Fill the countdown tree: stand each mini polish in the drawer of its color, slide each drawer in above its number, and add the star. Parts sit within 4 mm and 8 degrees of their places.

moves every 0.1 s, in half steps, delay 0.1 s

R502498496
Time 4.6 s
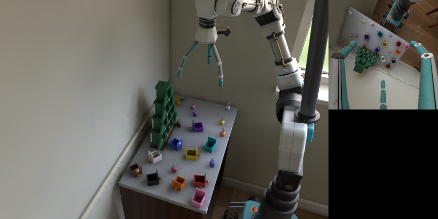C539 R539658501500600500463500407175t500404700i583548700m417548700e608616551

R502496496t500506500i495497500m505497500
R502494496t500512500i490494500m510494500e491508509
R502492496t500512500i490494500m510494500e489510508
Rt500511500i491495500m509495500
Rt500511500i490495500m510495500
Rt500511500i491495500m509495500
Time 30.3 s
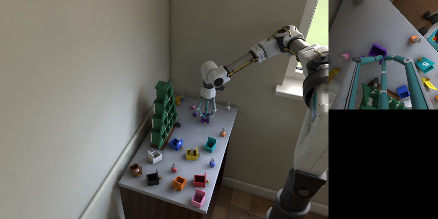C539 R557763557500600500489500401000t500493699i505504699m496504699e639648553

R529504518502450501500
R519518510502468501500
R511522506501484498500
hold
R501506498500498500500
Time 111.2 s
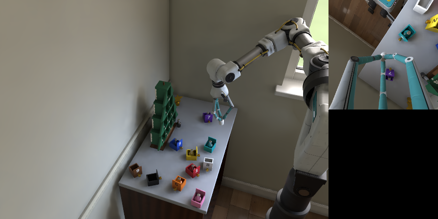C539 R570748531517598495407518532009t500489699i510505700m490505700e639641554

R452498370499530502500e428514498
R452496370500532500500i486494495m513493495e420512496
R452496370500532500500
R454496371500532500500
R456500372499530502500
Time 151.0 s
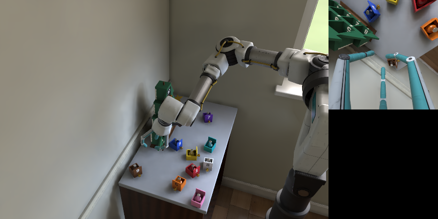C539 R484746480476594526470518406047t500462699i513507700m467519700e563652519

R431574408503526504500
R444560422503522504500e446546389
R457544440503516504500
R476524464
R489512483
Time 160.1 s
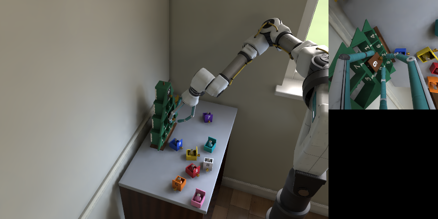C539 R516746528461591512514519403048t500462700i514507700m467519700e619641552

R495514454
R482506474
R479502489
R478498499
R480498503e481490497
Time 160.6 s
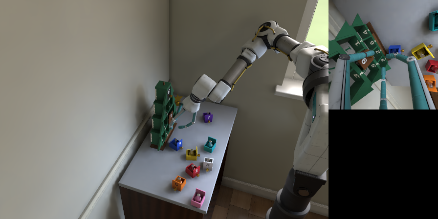C539 R514748522461591512514519403048t500462700i514507700m467519700e615643551

R486496501e489490499
Re494496499
hold
hold
hold
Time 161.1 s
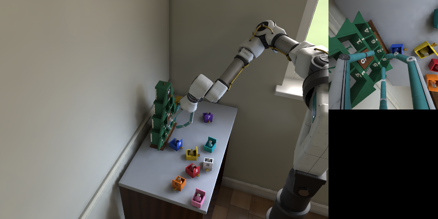C539 R512748522462591512514519403048t500463700i514507700m467519700e613642551

R519492494500502500500t500499500
R541488495498508499500
R570494513497526496500
R591502533495544493500
R600510554494560490500
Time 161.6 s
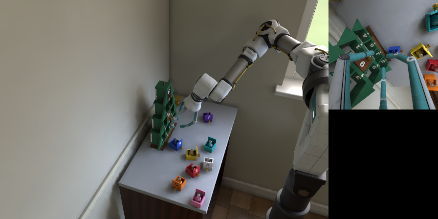C539 R521747524465592515503517402048t500462700i514508700m467519700e620642552

R602514568494568490500
R602518573498572492500
R601520575499574493500e559500505
R601520575502576496500e551496502
R601520575504576497500e549496502
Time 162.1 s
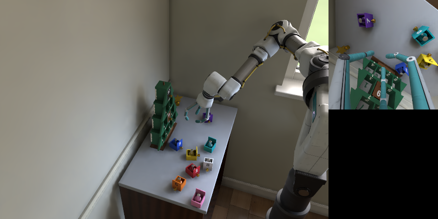C539 R542752540480594526456515412048t500462700i514508700m467519700e632642553

R599524574507574499500
R593528568509568500500
R572534552507552499500
R549536536506536501500
R525528518
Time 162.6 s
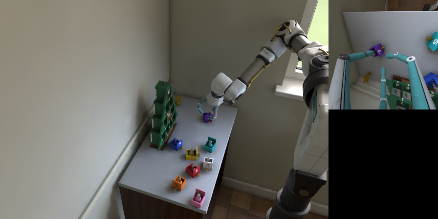C539 R561759554494593537422518441048t500462700i514508700m467519700e639643553

R512516504503508499500
hold
hold
R501498498
hold
R501508498
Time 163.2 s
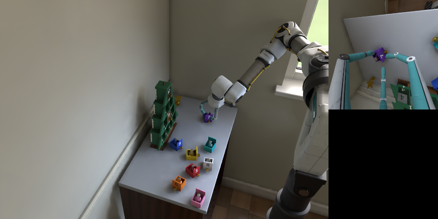C539 R562760555495593537421519442048t500462700i514508700m467519700e638644553

R501526498
R501544503
R500558509
R498556512
R499546511
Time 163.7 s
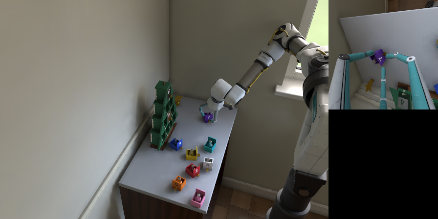C539 R561769556495593537421519442048t500462700i514508700m467519700e635648553

R501528507
R501514503
hold
hold
hold
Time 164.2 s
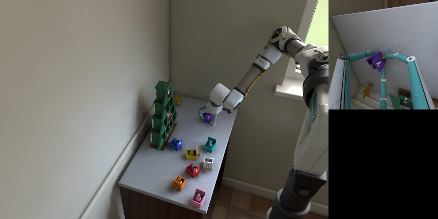C539 R561773558495593537421519442048t500462700i514508700m467519700e633649552

hold
Rt500512500m514492500
hold
hold
Rt500508499m510492498
Rt500511498m515487496
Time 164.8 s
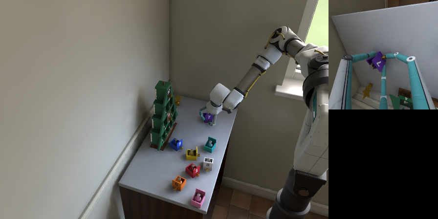C539 R561773558495593537421519442038t500469700i514508700m476516701e633649552

Rt500515497m517484494
Rt500518496m516483494
Rt500520495i498500499m516481494
Rt500522495m514479494
hold
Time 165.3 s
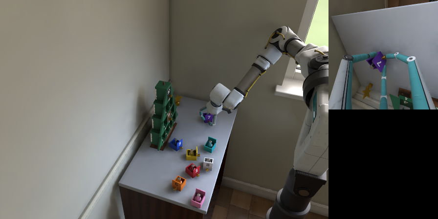C539 R561773558495593537421519442036t500472700i514509699m476516701e634649552

hold
hold
R501478498499500502500
R501456498
R500424496501498503500
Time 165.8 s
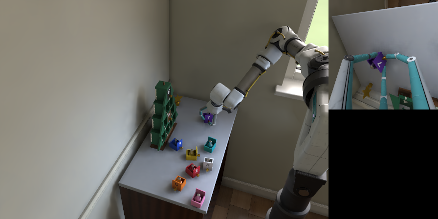C539 R561769558494593537421518442036t500474700i513509699m474517702e635648553

R496402491501492503500
R484394475501476503500e544460503
R469396461499460502500
R456408447499448502500
R450420441500440500500
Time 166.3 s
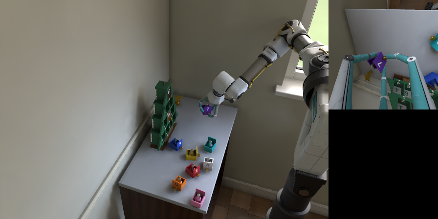C539 R556751552486593535432517428036t500474700i513509699m474517702e643641553

R445428441500436500500
R443430442500434500500
R442430444500432500500
R439430444500432500500
R438432446500434500500
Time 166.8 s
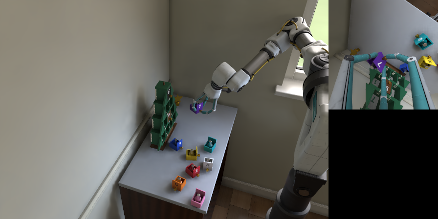C539 R543736540471593524476517404036t500474700i513509699m474517702e644638553

R434434449499436502500
R429440459499442502500e471478503
R426450474501452503500
R428464491502468501500
R437478503500482500500
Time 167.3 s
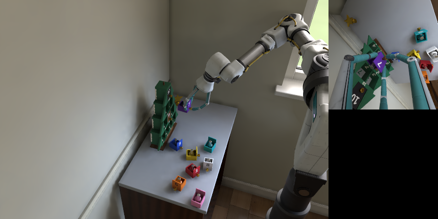C539 R527726533465593512510517402036t500474700i513509699m474517702e637634554

R459488505500492500500
hold
hold
hold
hold
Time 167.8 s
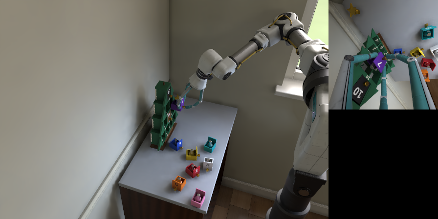C539 R523726534464593511512517402036t500474700i513509699m474517702e633634554

hold
R496496500504496500500
R487496502506494501500
R478496506506494501500
R473498508
R470498509
R468500508
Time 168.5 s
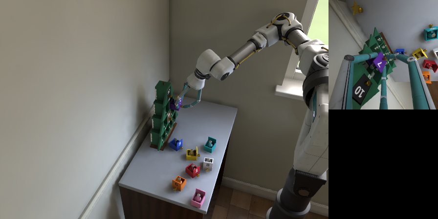C539 R519725536464592513515519403036t500474700i513509699m474517702e629634554

R470500509
R471500507
R481500506
R490498501
hold
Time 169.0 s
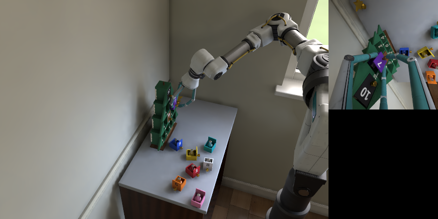C539 R514726538464592513515519403036t500474700i513509699m474517702e625634553

hold
hold
Rt500485500i500498501m493504500
Ri500497501m490506500
Rt500485500i500497501m487508500
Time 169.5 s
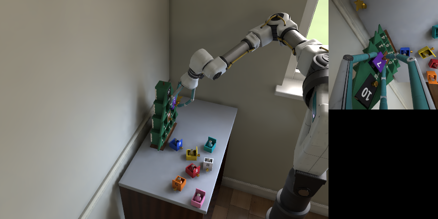C539 R514726538464592513515520403046t500463700i514507700m469519701e625634553

Rt500490499i500500499m496503500
Rt500490499i500501499m504498500
Rt500491500m507496500
Rt500494501i500501500
Rt500497503
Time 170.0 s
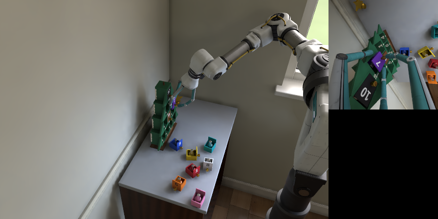C539 R514726537464592513515519403050t500458699i513507699m469520702e625634553

Rt500499503
R497498501500498500500t500501503
Rt500502502
Rt500502500
Rt500501497
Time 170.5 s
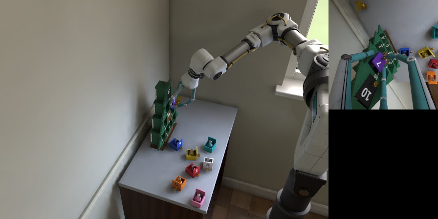C539 R514726538464592513515520403047t500462702i513507699m469520702e625634553

Rt500496496
R507498492t500494496
R522498485t500492497
R533502472t500494500
R538510459t500502502m499499499e520504502
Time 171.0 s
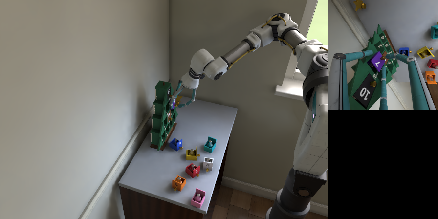C539 R516726536464592513516520403052t500455697i513507699m469520702e627634554

R530514448t500506503e511500501
R517514443m498500498e494506499
R501510455t500503501e485504499
R487504473t500502500m499500499e479504498
R481502490
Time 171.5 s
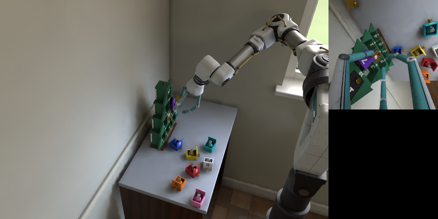C539 R519729528464592513516520403048t500461700i513507699m468519699e625635553

R479498498
R479498500
R481498501
R484498500
hold
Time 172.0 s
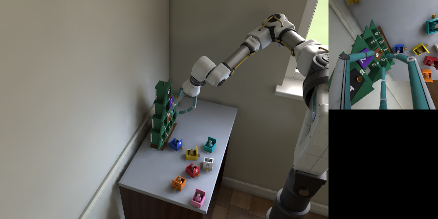C539 R515729528464592513516519403047t500462700i513507699m468519699e621635553

hold
hold
R518492492500502500500t500499500
R537490486496504500500t500498500
R569496482483514498500t500499500
R593508484471526496500
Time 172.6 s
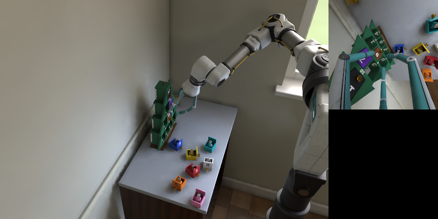C539 R517729527464593512514518403048t500461699i513507699m468519699e625635553

R607526487459536492500t500501500
R609540491454542489500
R607554492453544486500
R605568491452544483500
R601580491455542482500
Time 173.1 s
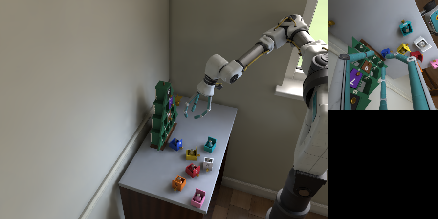C539 R539736524471595493488489401047t500462699i513508699m468519699e644637553

R595588492458540482500
R590590494463538480500
R582588495466536479500
R567574493473528483500
R550556495480520487500
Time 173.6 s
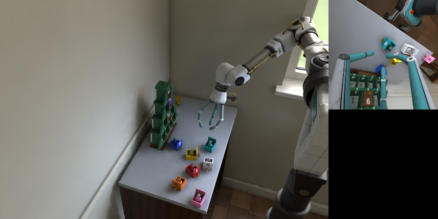C539 R559756521479594472458465416047t500462699i513508699m468519699e652639552

R530532496489512492500
R515514497
hold
hold
hold
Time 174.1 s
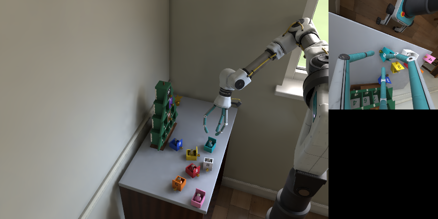C539 R563760521481593468452463421047t500462699i513508699m468519699e652640552

hold
Rt500513501i513507500
hold
Rt500514500i513508500
Rt500512499i510506500
hold
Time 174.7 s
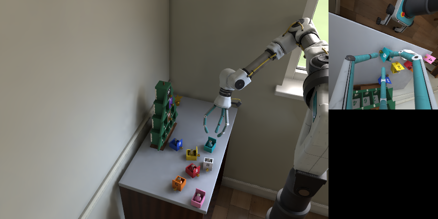C539 R563760521481593468452463421047t500483700i531518699m468519699e652640552

hold
hold
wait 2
R500518496e487502502
R501538494e473506504
R499554490
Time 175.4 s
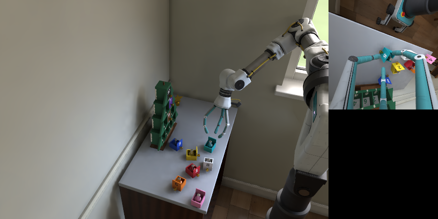C539 R563763521481593468452463421047t500485699i533519699m468519699e650640552

R494560486
R494552486
R494538486
R497522489
hold
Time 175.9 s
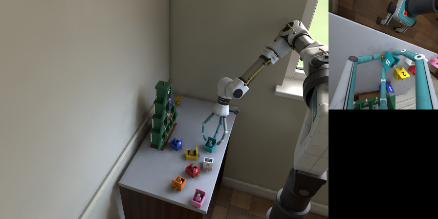C539 R562773519481593468452463421047t500485699i533519699m468519699e643643553

hold
hold
hold
Ri486492500m513492500
hold
Ri490494500
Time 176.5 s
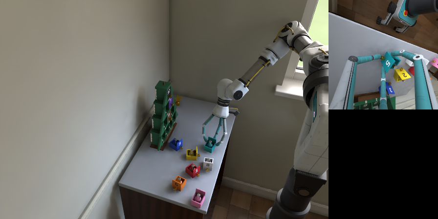C539 R561773518481593468452463421037t500485699i526514701m473514700e643644553

Ri487494498m514494498
Ri482493497m518493497
Ri480493495m520494496
Ri477494494m522494495
Ri476496494m524495494
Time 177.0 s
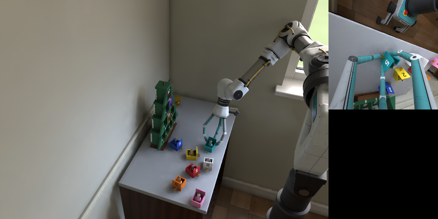C539 R561773518481593468452463421036t500484700i526512701m474513701e643644553

Ri475498494m525497494
hold
hold
R503480499i488496497m511496497
R501458498i483494495m516494495
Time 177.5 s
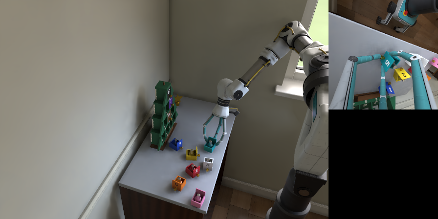C539 R562773518481593468452463421036t500485699i526513701m474513701e643643553

R499426497i479493494m521494494
R498406495500504500500i476495494m524495494
R488408493500518500500t500502500i475498494m525498494
R478426490500534500500t500503500i473500494m526500494
R465448490500550500500
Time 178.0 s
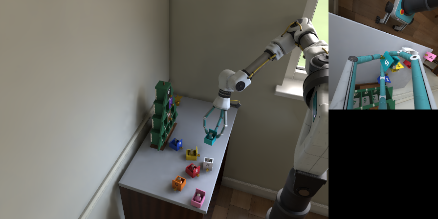C539 R560757518478593470446463425035t500485700i525513701m474513701e652639552

R457464486500558500500
R453474486499564502500t500498499i489495497m511495497
R450476482499564502500t500497499i484492495m517492495
R449478481499566502500t500497499i480491494m521491494
R445478479499566502500t500499500i477494494m523495494e466508504
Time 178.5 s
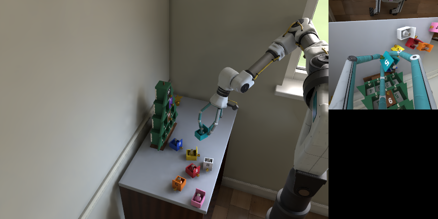C539 R550751517468593482419463454036t500482699i526510700m474510700e650640552

R442478478499566502500t500502501i475498494m525498494
R441476479499566502500t500505501i473501493m527501493
R439476478499566502500
R436478479501566503500
R434478478502566501500
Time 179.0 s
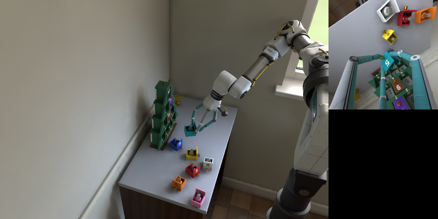C539 R535747514463593500407463500035t500486700i526514700m475514700e638644553

R431478481502564501500
R423478488500558500500e405514492
R420482496499548502500
R426486503499532502500
R439490508502518501500
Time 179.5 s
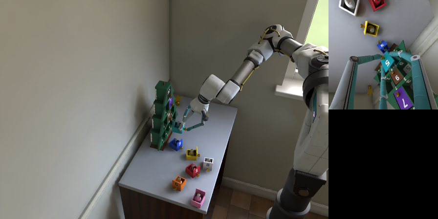C539 R521744514465593512412463530035t500486700i526514700m475514700e620647552

R462494507
R480496503
hold
hold
hold
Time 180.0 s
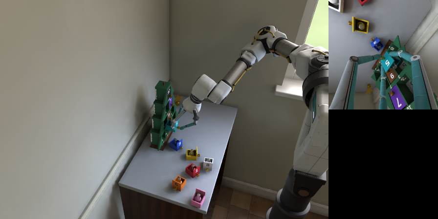C539 R516744515465593514413462533035t500486700i526514700m475514700e615648551

R493496501498500499500
R485496503497502496500
R476496507497502496500
R471496507
R470498509
R470498509
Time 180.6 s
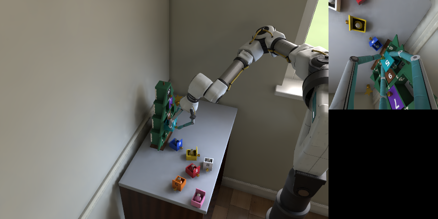C539 R512744517467594513413465534035t500486700i526514700m475514700e612647550

R470500509500500500500
R471500507
R481500506
hold
hold
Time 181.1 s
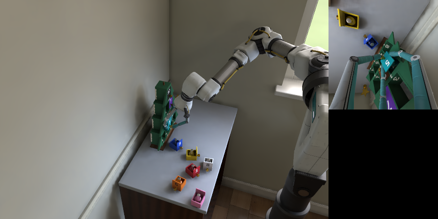C539 R507744519467594512413465534035t500486700i526514700m475514700e608648549

hold
hold
Rt500498499i510506500m490506500
Rt500497499i515508500m485508500
Rt500497499i515508500m485508500
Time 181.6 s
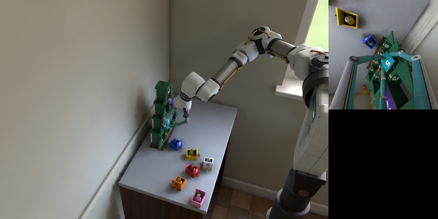C539 R507744519467594512413465534048t500484699i533518700m468519700e608648549

R501498498t500499500i506503500m494503500
Rt500501501i497501500m504498500
Ri491498500m507496500
Ri485497499m507496500
Rt500501500i484496499
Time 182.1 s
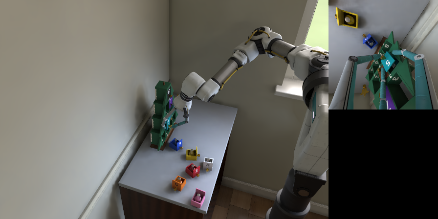C539 R507744519467594512413465534044t500484700i527517700m468518701e608648549

Ri497499500m501500500
Ri506501500
Ri513503500
hold
Ri503501500
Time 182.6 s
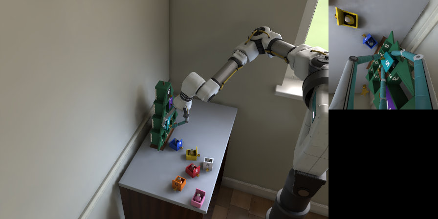C539 R507744519467594512413465534049t500485700i536518700m468518701e608648549

Ri497500500m499500499
R509498496
R523498492e513492505
R539502496e529492509
R551508507
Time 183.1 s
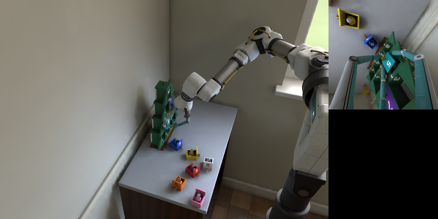C539 R510745519467594513413465534048t500485700i533518700m467518700e610647549

R554512522m500501500
R551514532
R535512532
R509506525
R490502515
